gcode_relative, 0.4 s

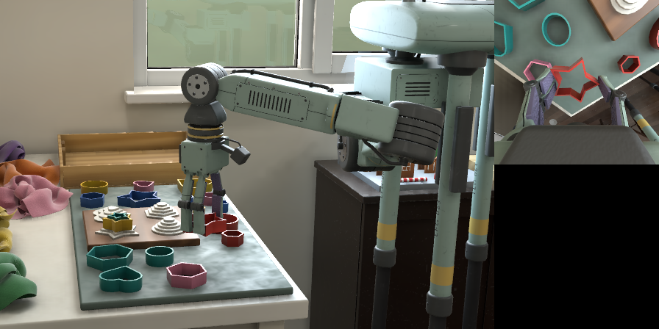R 608 177 103, -1 0 -100, -67 -74 0, 73. Base. Camera 872 1527 547, -24 -94 -24, -97 24 2

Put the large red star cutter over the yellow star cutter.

G91 G1 X66.4 Y-74.5 Z0.2 A-0.4 B-0.1 C-5.4 S67.8
